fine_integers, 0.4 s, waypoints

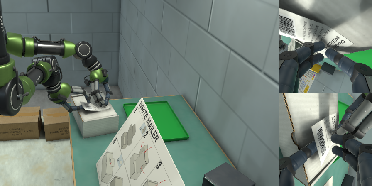R 423 -21 930, 81 -14 -57, 55 -17 82, 20, tips 0 -20 146, 12 18 147, -12 18 146. L 506 -39 919, -21 -68 -70, 92 10 -37, 1, tips 0 9 145, 12 -10 147, -12 -10 147. Base. Camera -118 -1009 1585, 57 68 -47, 78 -62 6
42342,-2127,93029,18132,14182,8047,2038,0,-1971,14591,1151,1758,14658,-1152,1795,14634,50597,-3870,91850,16436,21047,-10436,149,0,885,14462,1152,-960,14681,-1151,-987,14651,0,0,0

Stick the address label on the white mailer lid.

41239,-1866,93050,18173,14208,8025,1899,0,-1892,14548,1151,1729,14648,-1152,1855,14556,50451,-3877,91138,16478,21117,-10398,1833,0,2633,14961,1151,-706,14643,-1151,-1021,14664,1,15,6
